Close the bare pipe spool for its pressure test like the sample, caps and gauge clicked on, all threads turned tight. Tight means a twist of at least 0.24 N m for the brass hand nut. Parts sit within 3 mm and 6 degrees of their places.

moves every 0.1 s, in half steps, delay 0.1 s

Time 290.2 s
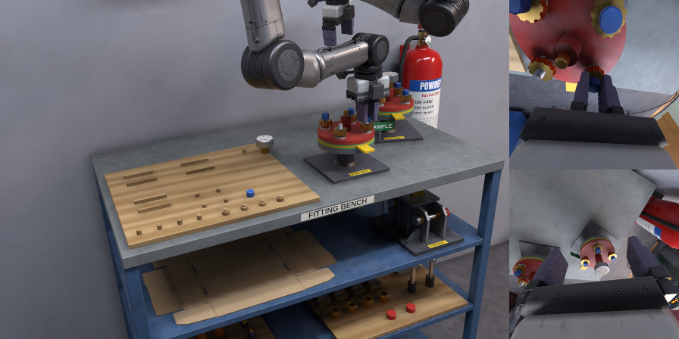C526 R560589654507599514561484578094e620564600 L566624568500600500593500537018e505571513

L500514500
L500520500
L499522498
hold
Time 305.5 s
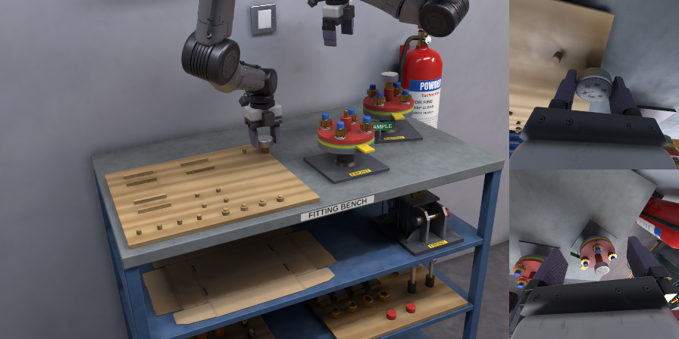C526 R560589654507599514561484578094e620564600 L499649599500600500593500537051e473569529

hold
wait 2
L500482500
L504460499e482496491
L518436492500498500500
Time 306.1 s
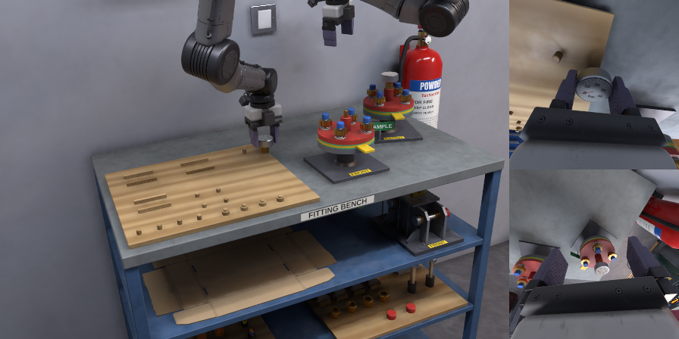C526 R560589654507599514561484578094e620564600 L499648598500600500593500537051e472569528

L537418484500496500500
L556416473500496500500
L570424468500494500500
L581434465500492500500
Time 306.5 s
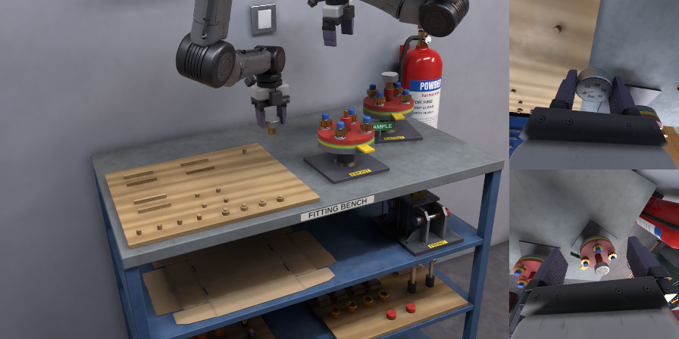C526 R560589654507599514561484578094e620564600 L506632595500600500592500539051e471569523

L586438461500494500500
L588444460500494500500
L590448460500492500500e550508485
L591450457498492501500
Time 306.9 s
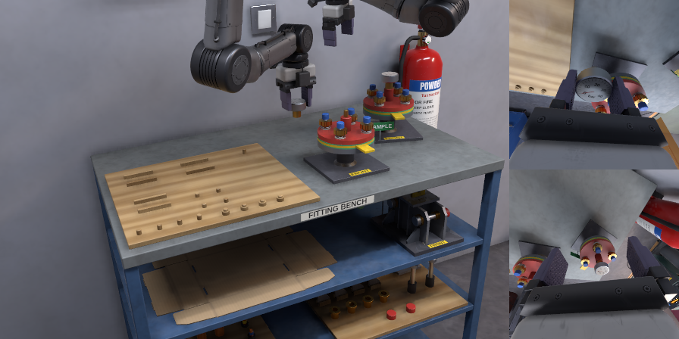C526 R560589654507599514561484578094e620564600 L524618587500600501590500544051e480571518

L591454457498494501500
L594466458499496498500
L588478460499496498500
L560500472
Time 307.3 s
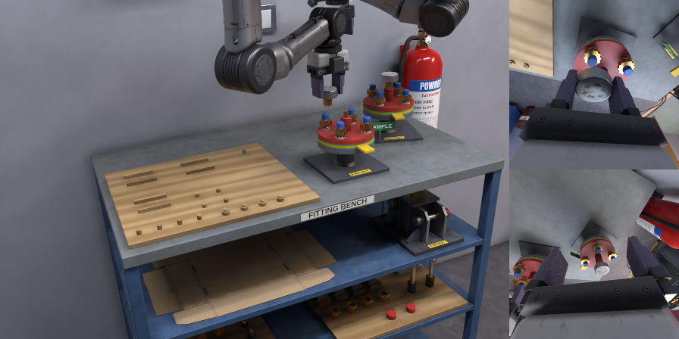C526 R560589654507599514561484578094e620564600 L544609577500600500588500548051e493572514

L531520485
L509520495
L502510499
hold
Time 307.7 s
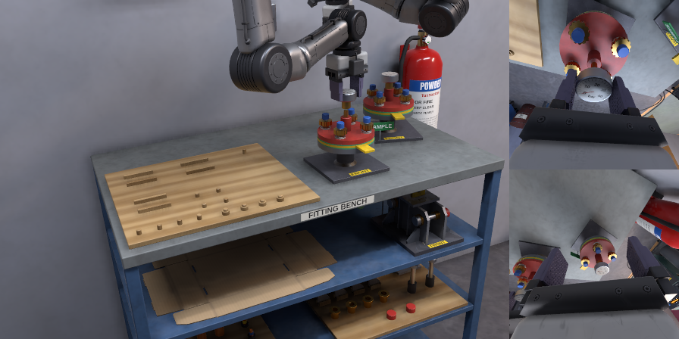C526 R560589654507599514561484578094e620564600 L553610573500600499587500549051e499572512

hold
L500500500
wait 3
L498502501501498502500
L498502501501496502500
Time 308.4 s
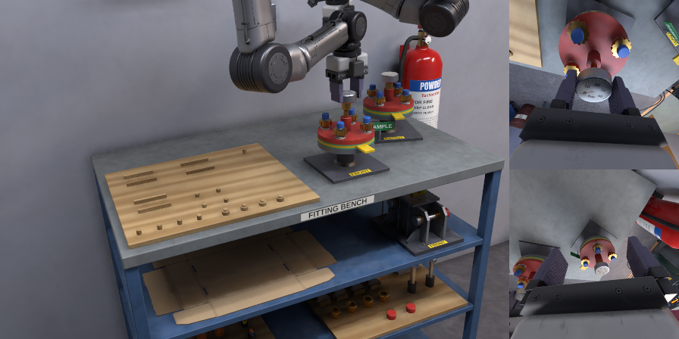C526 R560589654507599514561484578094e620564600 L553611573500600500587500549051e499572512

L500504500
L501506502
L500508500
L500510500
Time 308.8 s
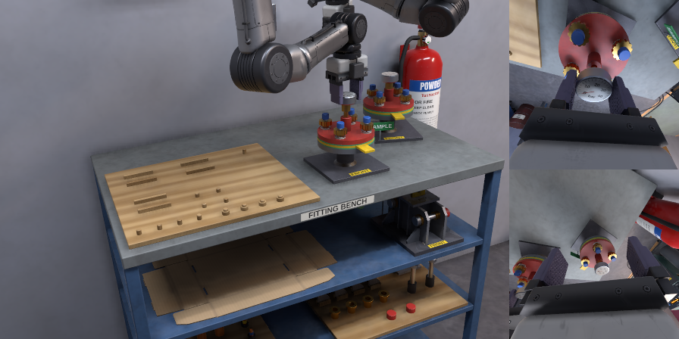C526 R560589654507599514561484578094e620564600 L553612573499600500586501550051e500572512

L500512500
L500510500
L500510500
L500510500
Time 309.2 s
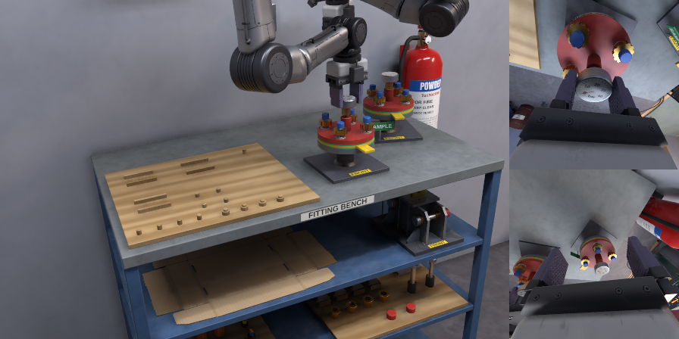C526 R560589654507599514561484578094e620564600 L553615573500600500586500550051e499572512

L500510500
L500510500
L500514500
L500518500
L500524500e492502503
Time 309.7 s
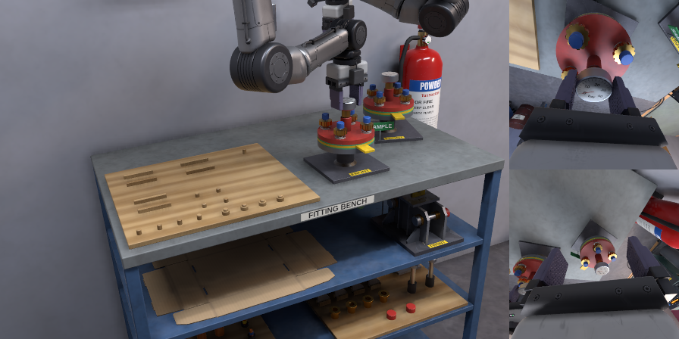C526 R560589654507599514561484578094e620564600 L553616573500600500586501550051e500572512

L499528498e492502503
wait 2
L500522500
L500516500
L500512500
L500506500
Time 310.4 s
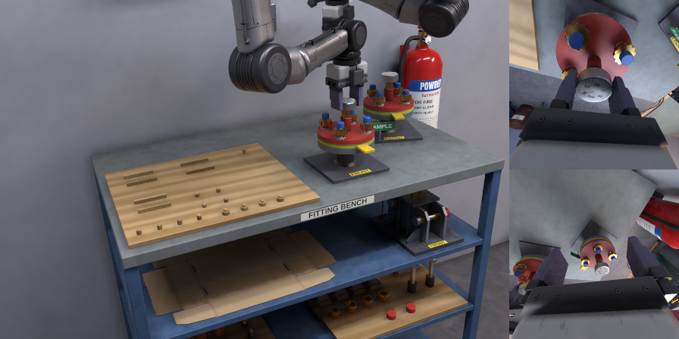C526 R560589654507599514561484578094e620564600 L553616573500600500586500550051e499572512

L500502500
L500496500
hold
hold
L500500500
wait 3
L500500500500500500518
hold
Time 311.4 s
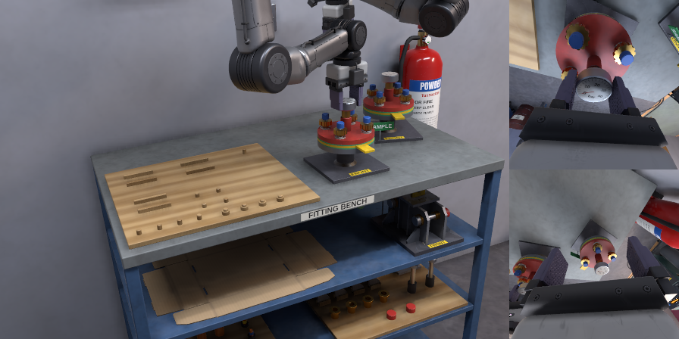C526 R560589654507599514561484578094e620564600 L553616573500600500586500550051e499572512

hold
hold
hold
hold
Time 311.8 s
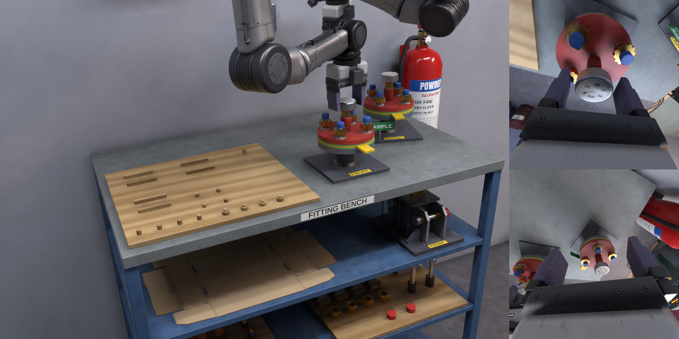C526 R560589654507599514561484578094e620564600 L553616573500600500586500550069e499572512

L500494500
L500478500
L494460494500500500512
L475444477
L453440459
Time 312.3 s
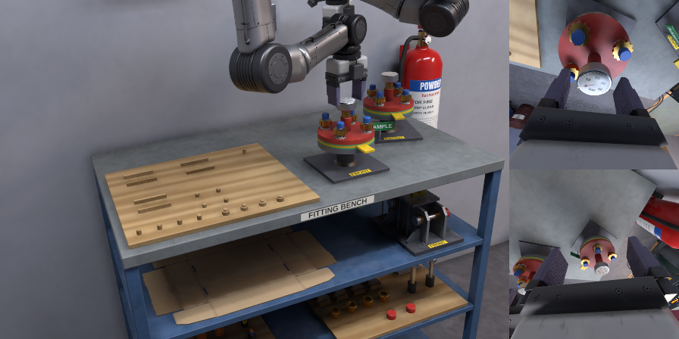C526 R560589654507599514561484578094e620564600 L553611573500600500586500550069e499572512

L437450443
L427462434e431490439
L424470430e422484437
L429478439
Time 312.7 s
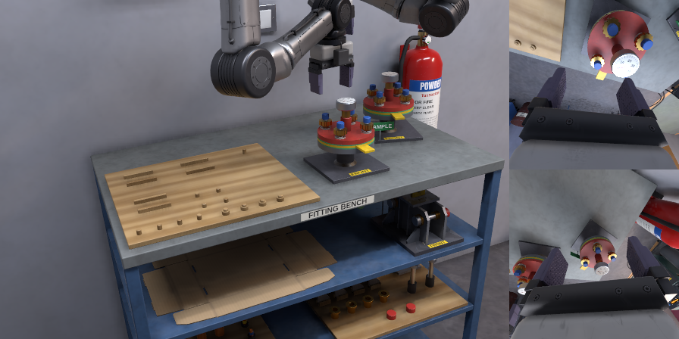C526 R560589654507599514561484578094e620564600 L540600562500600500586500551081e488571501

L449494456
L472504473
L488504489
L497502497
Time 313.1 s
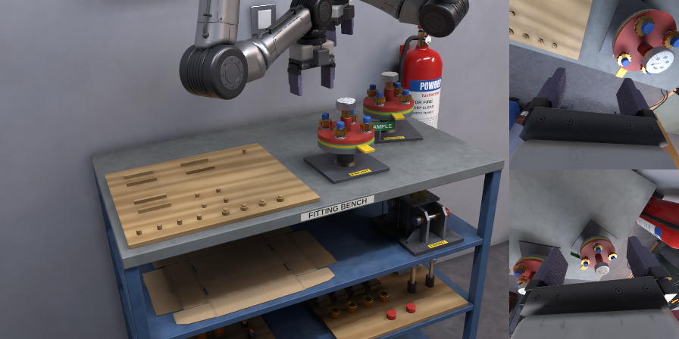C526 R560589654507599514561484578094e620564600 L529598552500600500586500550081e477567491

hold
hold
hold
hold
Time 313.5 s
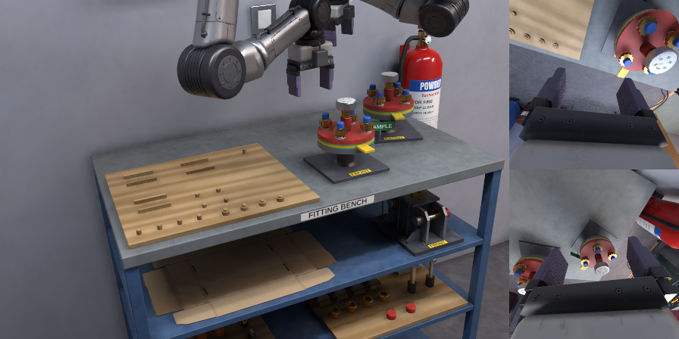C526 R560589654507599514561484578094e620564600 L528598551500600500586500550081e476567490

hold
hold
hold
hold
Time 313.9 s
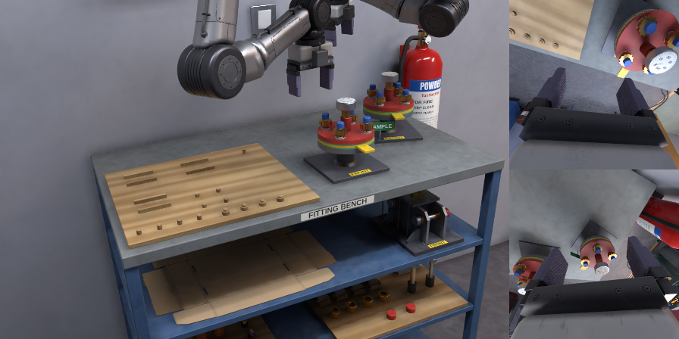C526 R560589654507599514561484578094e620564600 L528598551500600500586500550081e476567490

done
